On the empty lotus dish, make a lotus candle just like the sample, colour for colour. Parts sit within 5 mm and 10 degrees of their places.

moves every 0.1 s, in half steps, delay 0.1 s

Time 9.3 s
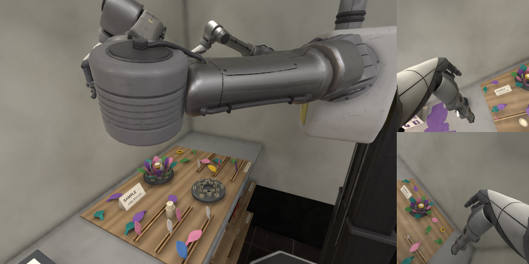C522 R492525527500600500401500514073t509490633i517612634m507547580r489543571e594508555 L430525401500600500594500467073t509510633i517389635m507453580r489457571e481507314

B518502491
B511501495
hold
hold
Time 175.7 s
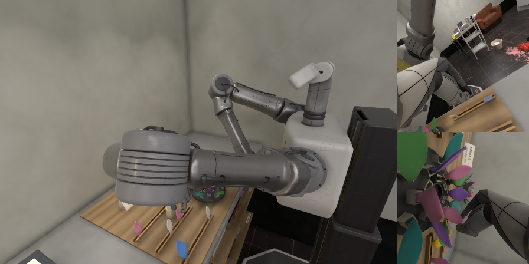C522 R508633462494553585400498495006t516535635i517566636m507547580r489544571e526536474 L482608369513599493412515546007t516466634i516433636m507453580r489456571e486536315

R502476523498502499500 L498514525505498496500
R494458539491510499500 L492530549510498495500
R485444552483518501500i499501500 L487544568514498493500
R479448572475526502500 L485552581518498490500
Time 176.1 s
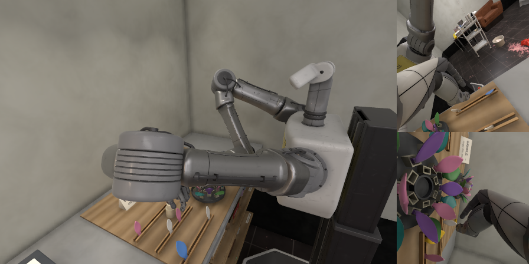C522 R506626469500558581400498501007t516534635i517567636m507548580r489544571e532528485 L480614378517598499413516546007t516466634i516433636m507453580r489456571e481539322

R474460591467534502500e567464620 L484556587519496489500
R471468598463538505500 L485556586521496490500
R470470600464538508500 L487554575520496492500
R471472598466536511500 L490542551513496494500
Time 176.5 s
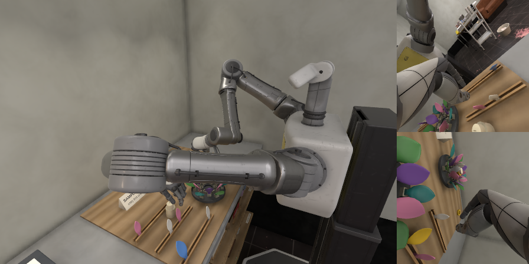C522 R500620487517576563404499527007t516534635i516567636m507548580r489544571e547523510 L477625395525596512413517546007t516466634i516433636m507453580r489456571e473547333

R472472601467538514500 L497530527508498498500
R475472601467538517500e574506580 L501514510
R475472601469536518500
R475472601470536521500
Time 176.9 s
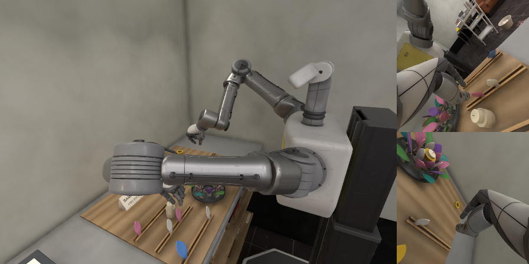C522 R494615507521590537415499552007t516534635i516567636m507548580r489544571e563523528 L476629399526595516413517546007t516466634i516433636m507453580r489456571e471550336

R476474602471538522500
R476474602472538525500
R478474600474536526500e550518540
R480476592478534526500
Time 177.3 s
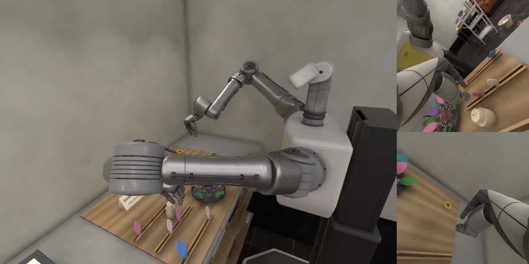C522 R488610527513598512432500573007t516534635i516567636m507548580r489544571e575527539 L476629399526595516413516546007t516466634i516433636m507453580r489456571e471550336

R482478582482532524500
R488484559488524518500
R494490539494514513500
R498494518498506506500
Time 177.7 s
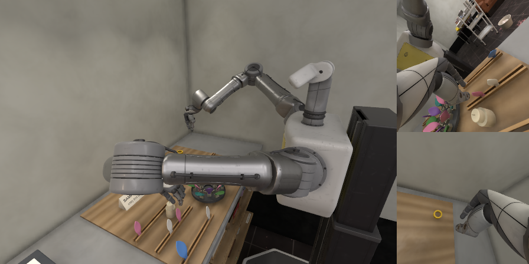C522 R485607540501600500446500584007t516534635i516567636m507548580r489544571e581530543 L476629399526595516413516546007t516466634i516433636m507453580r489456571e471550336

hold
hold
hold
hold
